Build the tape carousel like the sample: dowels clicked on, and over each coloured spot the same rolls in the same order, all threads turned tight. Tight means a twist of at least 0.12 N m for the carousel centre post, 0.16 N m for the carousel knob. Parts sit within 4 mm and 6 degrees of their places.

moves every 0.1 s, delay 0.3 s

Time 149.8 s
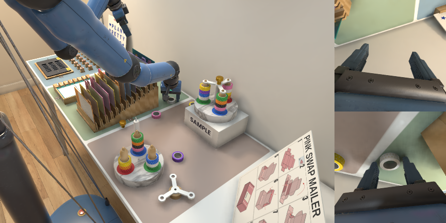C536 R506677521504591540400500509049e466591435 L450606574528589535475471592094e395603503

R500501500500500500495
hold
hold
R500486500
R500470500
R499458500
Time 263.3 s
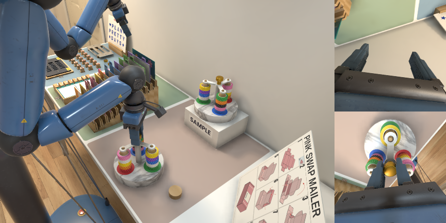C536 R475646410500600500459500409029e409606369 L450606574528589535475471592094e395603503

R500500500500555500500
R500500500500555500500
R500500501500555500500
R500500501500555500500
R500500500500554500500
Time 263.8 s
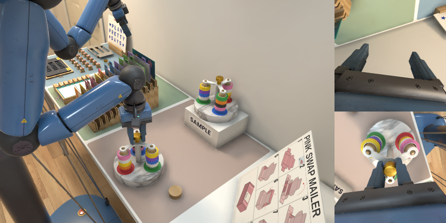C536 R475646409500600500401500489029e409606369 L450606574528589535475471592094e395603503

R500500500500555500500
R500500500500555500500
R500500500500555500500
R501500500500555499500
R501500500500554500500
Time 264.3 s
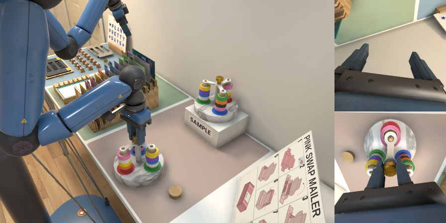C536 R475646410500600500441500581029e409606369 L450606574528589535475471592094e395603503

R501500500500554500500
R501500500500555500500
R501500500500555500500
R500500500500555500500
R500500500500554500500
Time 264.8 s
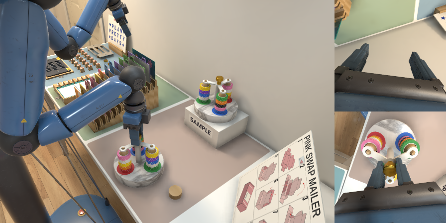C536 R475646410500600500540500592029e409606369 L450606574528589535475471592094e395603503

R500500500500554500500
R500500500500555500500
R500500500500555500500
R500500500500555500500
R500500500500555500500
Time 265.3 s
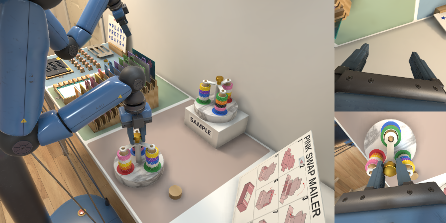C536 R475646410500600500599500511029e408606369 L450606574528589535475471592094e395603503

R500500500500551500500
R500500500500531500500
R500500500500511500500
hold
hold
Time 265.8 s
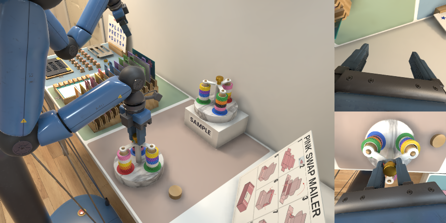C536 R475646410500600500571500430029e408606369 L450606574528589535475471592094e395603503

R500500500500498500511
R500500500500493500500
R500500500500476500500
R500500500500459500500
R500500500500451500500
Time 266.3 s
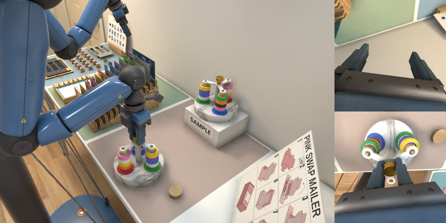C536 R475646410500600500573500432037e408606369 L450606574528589535475471592094e395603503

R500499500500449500500
R500499500500449500500
R500500500500449500500
R500500499500449500500
R500500499500449500500
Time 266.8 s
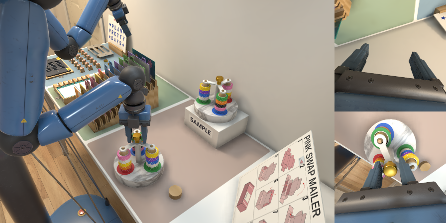C536 R475646410500600500599500514040e409606369 L450606574528589535475471592094e395603503

R500500500500449500500
R500500500500449500500
R500500500500449500500
R499500500500449500500
R500499500500449500500
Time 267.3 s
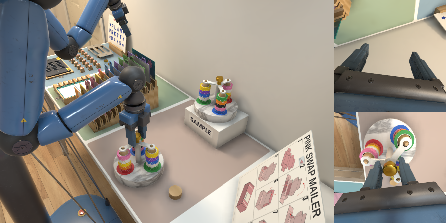C536 R475646410500600500544500590040e409606369 L450606574528589535475471592094e395603503

R500499500500449500500
R500500500500449500500
R500500500500449500500
R500500500500449500500
R500500500500449499500
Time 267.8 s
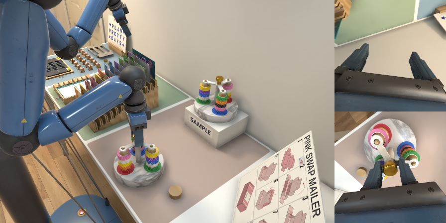C536 R475646410500600500450500587040e409606369 L450606574528589535475471592094e395603503

R500500500500449499500
R500499500500449500500
R500499500500449500500
R500500500500452500482
R500500500500469500500
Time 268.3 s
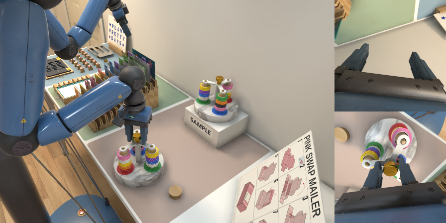C536 R475646410500600500400500507040e409606369 L450606574528589535475471592094e395603503

R500500500500491500500
R500500499500519500500
R499500499500541500500
R500500500500551500500
R500500500500552500500
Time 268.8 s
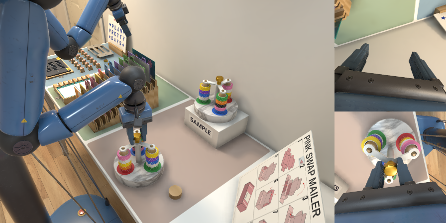C536 R475646410500600500404500473029e408606369 L450606574528589535475471592094e395603503

R500500500500552500493
R500500500500552500500
R500500500500552500500
R500500500500552500500
R500500500500552500500
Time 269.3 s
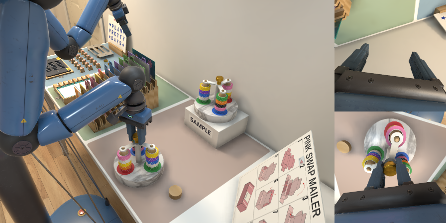C536 R475646410500600500424500565029e408606369 L450606574528589535475471592094e395603503

R500500500500552500500
R500500500500552500500
R500500500500552500500
R500500500500552500500
R500500500500552500500
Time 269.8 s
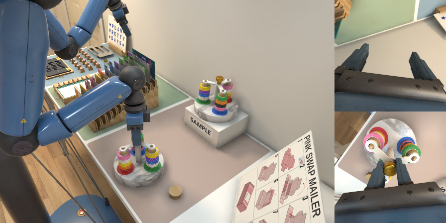C536 R475646410500600500513500599029e408606369 L450606574528589535475471592094e395603503

R500500500500553500500
R500500500500554500500
R500500500500554500500
R500500500500550500500
R500500500500532500500
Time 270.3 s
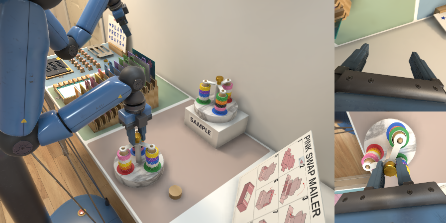C536 R475646410500600500590500544030e409606369 L450606574528589535475471592094e395603503

R500500499500513500500
hold
hold
R500500500500501500511
hold
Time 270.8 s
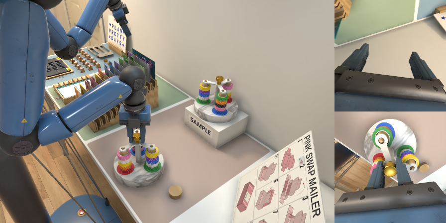C536 R475646410500600500600500498029e409606369 L450606574528589535475471592094e395603503

hold
hold
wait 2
R500486500501500499500
R501473499502500497500
R504472499502500495500
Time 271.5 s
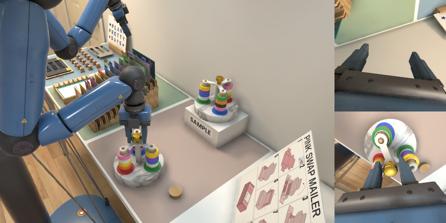C536 R475647410500600500600500497040e409606369 L450606574528589535475471592094e395603503

R508478500503500494506
R522480502503500492500
R536480502503500491512
R545480502503500490500
R549480502502500490508
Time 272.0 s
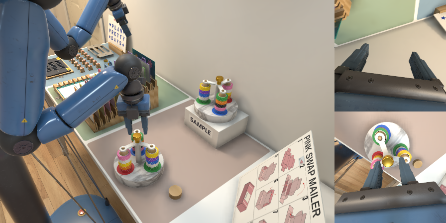C536 R478635410508600504600492497040e410607371 L450606574528589535475471592094e395603503

R549479502502500490500
R546479502503500491503
R536483502502500493500
R524489501501500496500
R512494500
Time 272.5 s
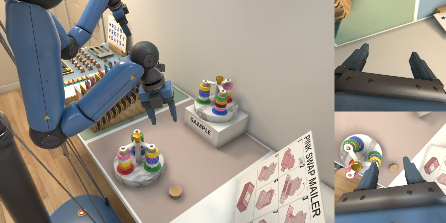C536 R503623411526596509596474496061e427611382 L450606574528589535475471592094e395603503

R503498500500500499500
hold
hold
hold
hold
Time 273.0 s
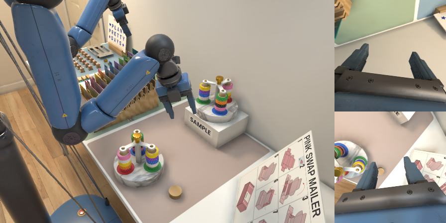C536 R512619411531594511595469496061e433612385 L450606574528589535475471592094e395603503

hold
hold
hold
hold
hold
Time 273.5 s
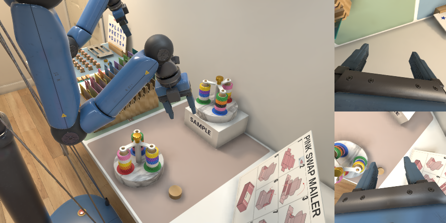C536 R512619411531594511595469496061e433612385 L450606574528589535475471592094e395603503

hold
hold
hold
hold
hold
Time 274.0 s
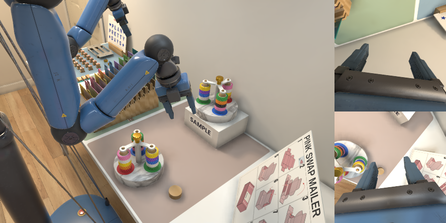C536 R512619411531594511595469496061e433612385 L450606574528589535475471592094e395603503

done
